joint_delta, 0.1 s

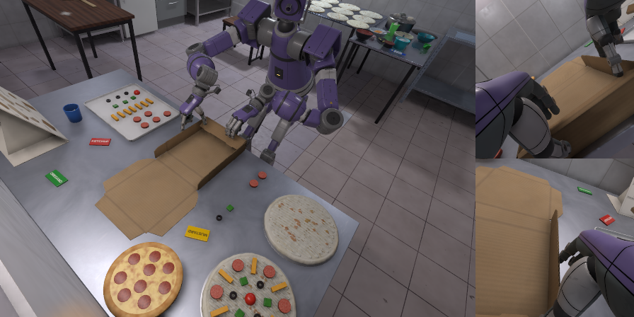R joints 90 28 -64 94 37 -83 78, 607 -63 52, 0 22 -98, 95 -30 -7, 65, tips 16 -8 123, 16 100 125, 6 44 74, -10 40 66. L joints 73 43 -67 129 2 -80 71, 519 84 59, 40 -3 -92, -91 7 -40, 42, tips 15 -18 125, 21 -75 125, 4 -75 125, -13 -76 122. Torso joints 407. Base. Camera 1192 542 759, -59 -36 -72, -62 77 12

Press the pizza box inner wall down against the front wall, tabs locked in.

R497502498504496502501497t497501500i500496501m500500500r500500500 L500500500500500500500501t500501499i500500500m500500500r500500500 B500500500
